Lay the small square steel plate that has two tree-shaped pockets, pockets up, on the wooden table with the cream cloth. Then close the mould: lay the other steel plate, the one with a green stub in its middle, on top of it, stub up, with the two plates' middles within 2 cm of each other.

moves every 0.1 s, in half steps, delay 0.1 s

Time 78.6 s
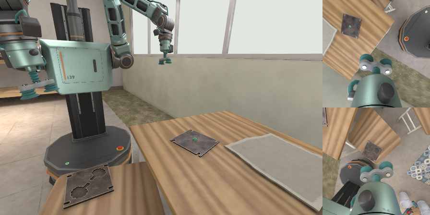C519 R430525334513599506469510405040e364449379 L502512446501597476428517567040e435427465

hold
R491500494496500499500 L493508490
R479500487487502496500 L480522475500498500500
R464500479477502492500 L466540455501494501500e490502496
R453498473470502490500 L454552441500490503500e492498506
R445498471466502489500 L447558434499488504500e496500501
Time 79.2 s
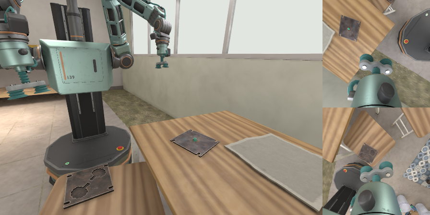C519 R425525331517598495468500405040e359446380 L498518439501597477426516565040e433428463

R440500467463502489500 L444562428500486503500e498506487
R436500462463504489500 L444564425500484503500e508506486
R436500462465504490500 L443566427500484503500e523504489
R442500465465502490500 L444566428499484504500e535506487
R449500469466502489500 L446564427497484503500e542510480
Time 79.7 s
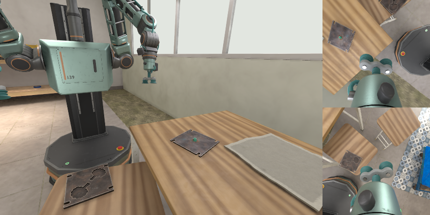C519 R409525321526589463464473410040e345439383 L483535420501597477417514555040e435429461

R457500475469502489500 L444564425497484503500e548516471
R466500480474502492500 L444564425500484503500e553522463
R479500487484502496500 L444564425500484503500e551532454
R493500496493502499500 L446564424499484504500e542542446
L446564424499486504500e532550439
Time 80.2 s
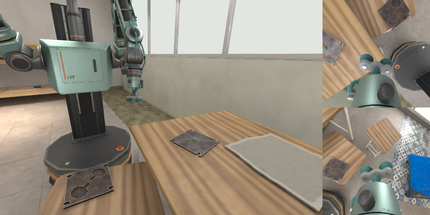C519 R400525316532577445461458418040e336437384 L468552400501597477410511542040e447434452

L446564427499486504500e529556436
L444564425499484504500e529562436
L444566425497484503500e535570436
L446566427499484501500e528576438
R500500500 L446564427500484503500e524584439
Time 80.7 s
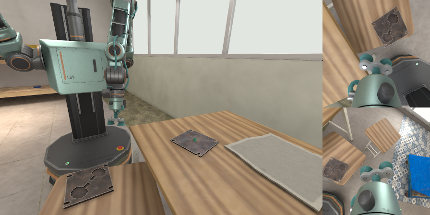C519 R400525316532576444460457419040e336437384 L454570380501597476405508529040e456450435

L446566427499486504500e524594442
L447568425499486504500e522604443
L451572430506486503500e509616445
L454576435518486501500e487626445
L464572451527490501500e471624452
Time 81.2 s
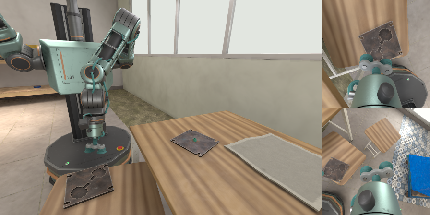C519 R400525316532576444460457419040e336437384 L440588361501598480401504516040e461475420

L476564468533494501500e457610464
L487542485524496501500
L494518494511498500500
hold
hold
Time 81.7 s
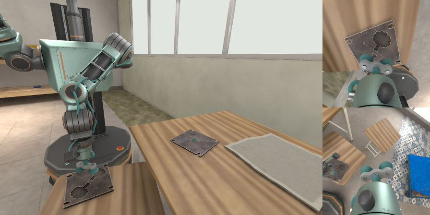C519 R400525316532577444460457419040e336437384 L435599355500600500401500511040e453498412

L500504500499502501460
L504526499
L507548499500500500500
L504558499
L501552499
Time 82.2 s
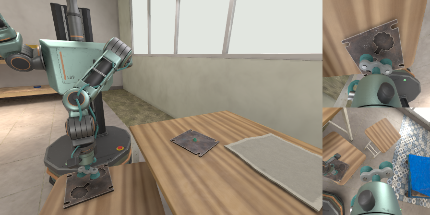C519 R400525316532577444460457419040e336437384 L436606355500600500401500512000e452503411

L501540499
L503528500
L500514500
hold
L500510500
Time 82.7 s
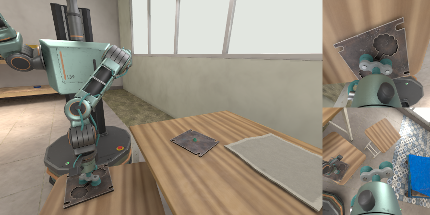C519 R400525317532576444460457419040e336437384 L436612355500600500401500512000e451510411

L500506500
L500494500
L500482500
L500464500
L501448499
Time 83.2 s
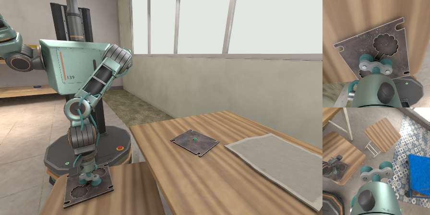C519 R400526316532577444460457419040e336437384 L436611355500600500401500512000e451509411

L501442499
L500454500
L500472500
hold
hold
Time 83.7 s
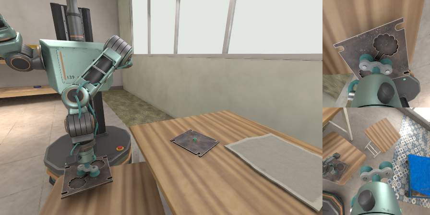C519 R400525316532577444460457419040e336437384 L436602355500600500401500512000e453501411

hold
L511470506
L524446513500498500500
L538420518499496501500
L544410524500496503500
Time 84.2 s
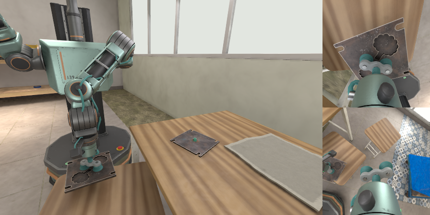C519 R400525316532577444460457419040e336437384 L440595356500600500401500511000e456496413

L557408531501494501500
L568416536503494500500
L580440542500494500500
L591464547500494500500
L598482552501492501500
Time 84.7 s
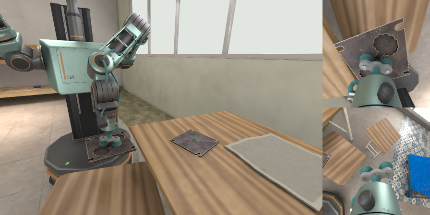C519 R400525316532577444460457419040e336437384 L457577365500600499400500506000e471479422

L601488552501492501500e565478548
L601492552500492500500e560482548
L598494552500494500500e558488549
L598494552500494500500e556492549
L598492552500494500500e553492549
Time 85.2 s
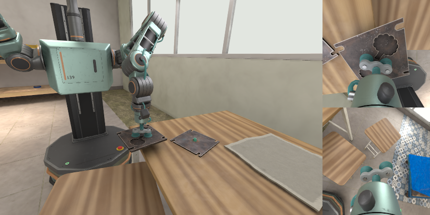C519 R400525316532577444460457419040e336437384 L483577379500600500400500499000e488474435

L598492552500492500500e548492551
L598492552500492500500e544496549
L597494550501494501500e540500548
L598492552499494501500e539498549
L598492552499492501500
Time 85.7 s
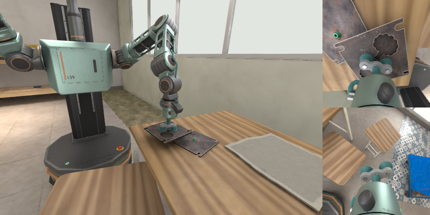C519 R400525316532577444460457419040e336437384 L509577393500600500400500493000e501473448

L598492552500492500500
L597494550500494500500
L597494550500494500500
L598492552500492500500
L599492550500492500500
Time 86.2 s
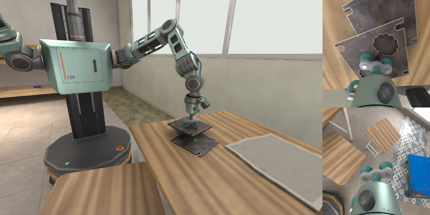C519 R400525316532577444460457419040e336437384 L536577406499600500401499487000e510475459

L598494552
L597498550501496499500
L589508546
L578518540
L548528528
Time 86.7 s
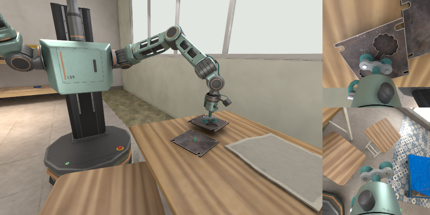C519 R400525316532577444460457419040e336437384 L561579419499600500401500483000e515481465

L521530513
L504524501
L499522499499500499530
L496516499
L497516500500500500500
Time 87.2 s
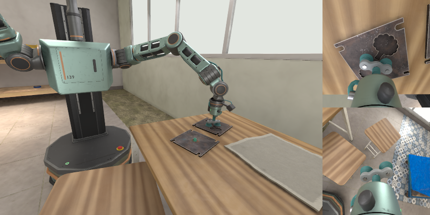C519 R400525316532576444460457419040e336437384 L566585422500600500401500483000e517489464

hold
hold
hold
L497502500
hold
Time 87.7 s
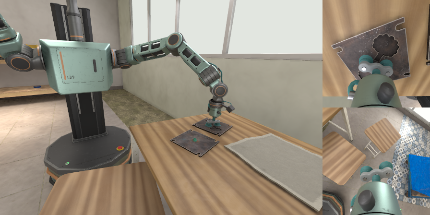C519 R400525316532576444460457419040e336437384 L566586422500600500401500483040e517489464

hold
hold
L499482501
L494458497
L481440482
L462436462
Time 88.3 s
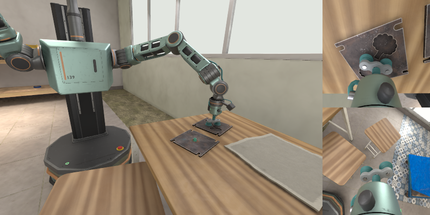C519 R400525316532577444460457419040e336437384 L565583422500600500401500483040e517486465

L443454444
L430478431
L424494426
L424500426
L427502426
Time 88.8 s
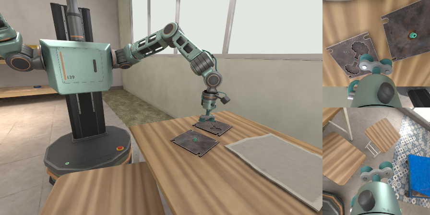C519 R400525316532577444460457419040e336437384 L550573407500600500402500483040e511478459

L432502430
L443502444
L457500458
L476500476
hold
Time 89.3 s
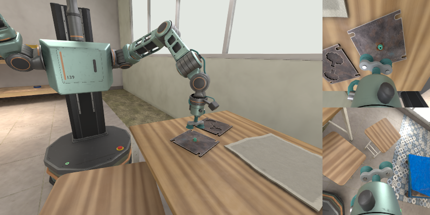C519 R400525316532577444460457419040e336437384 L534573391500600500401500483040e504479448

hold
hold
L504524501500500500460
L506548500
L506560500
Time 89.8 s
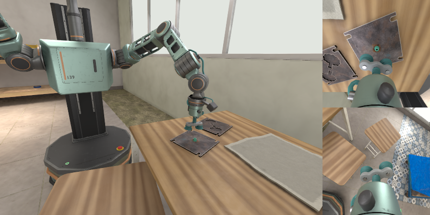C519 R400525316532576444460457419040e336437384 L533575390500600500402500483040e504481447

L503552500
L501538501
L500526500
hold
hold
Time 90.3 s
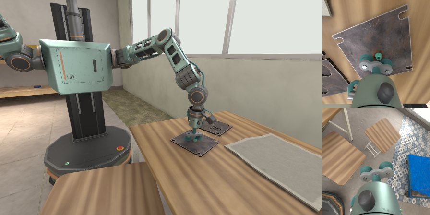C519 R400525316532576444460457419040e336437384 L534586390500600500402500483000e505488445

L500512500
L500506500
L500496500
L500484500
L501464499
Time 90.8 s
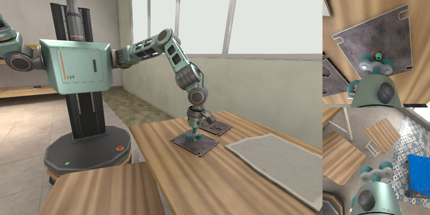C519 R400525316532577444460457419040e336437384 L534586390500600500402500483000e505488445

L501450499
L500448500
L500460500e494472506
L500476500e496482504
Le497492500
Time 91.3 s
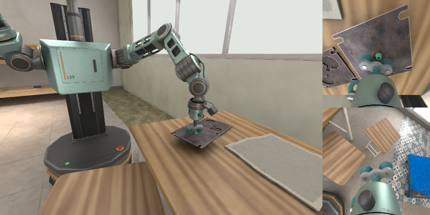C519 R400525316532577444460457419040e336437384 L534577389500600500402500483000e504482446

hold
hold
L514494517
L530496535
L546498556
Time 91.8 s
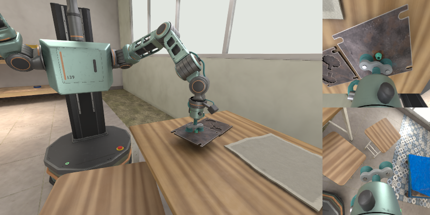C519 R400525316532577444460457419040e336437384 L535576391500600500401500483000e504481447

L554498567
L561498574
L563498576
L563500579
L561502577
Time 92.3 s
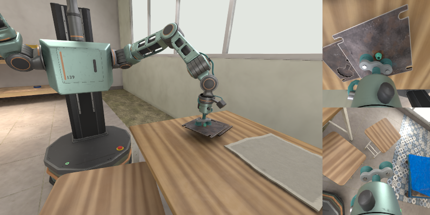C519 R400525316532577444460457419040e336437384 L549576408500600500401500483000e512480459

L559508572
L551516562
L536522544
L521526527
L509522511
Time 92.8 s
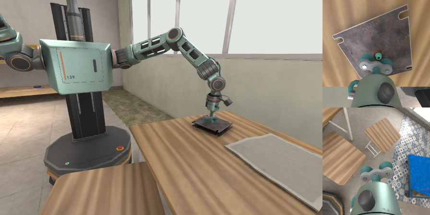C519 R400525316532577444460457419040e336437384 L563581425500600500402500483000e517483468

L503520503499500499530
L500510500
hold
hold
hold
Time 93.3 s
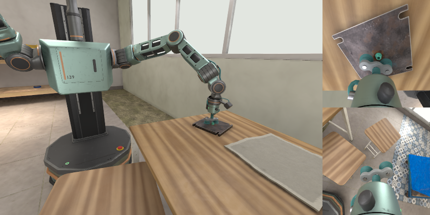C519 R400525316532576444460457419040e336437384 L565584427500600500401500483040e518486469

hold
hold
hold
L500490500
L500476500
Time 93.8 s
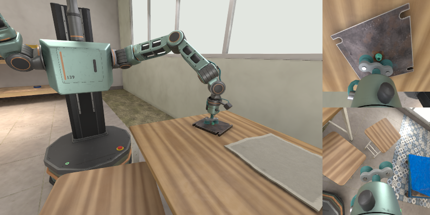C519 R400525316532577444460457419040e336437384 L565585427500600500402500483040e518486469

L497462500494500492500
L496450501489500483500
L486442509486500475500e493436561
L476442513484500470500e489432574
L465444519483500469500
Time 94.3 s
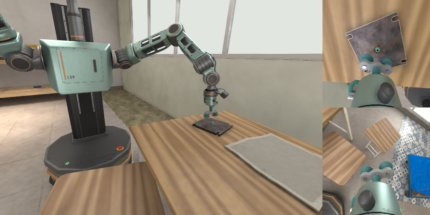C519 R400525316532577444460457419040e336437384 L563573428514599492402513482040e518476477

L459450524483500469500
L454456527480500469500
L454460527481500468500
L456464524483500469500
L462470522484498470500
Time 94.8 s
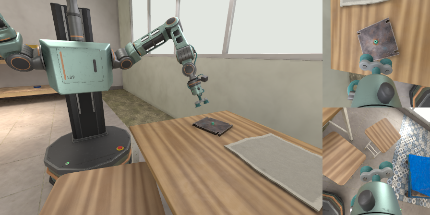C519 R400525316532577444460457419040e336437384 L551561434542588476410537478040e515464499

L469478517486498475500
L476484513490500482500
L487490507493500490500
hold
L500500500500500500500
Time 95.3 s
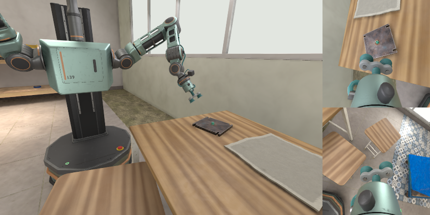C519 R400525316532577444460457419040e336437384 L545556438556576467417549473040e513462508

hold
hold
hold
hold
hold
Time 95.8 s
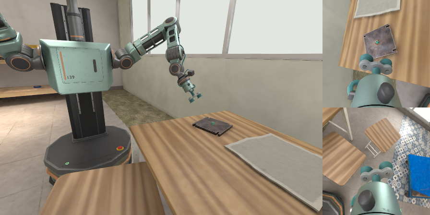C519 R400525316532577444460457419040e336437384 L545556438556577468417549473040e513462508

hold
hold
hold
hold
hold
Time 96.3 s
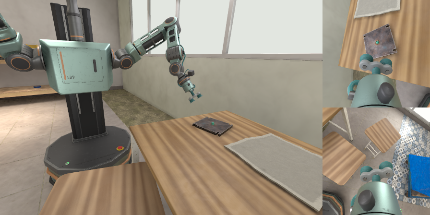C519 R400525316532577444460457419040e336437384 L545556438556577468417549473040e513462508

done
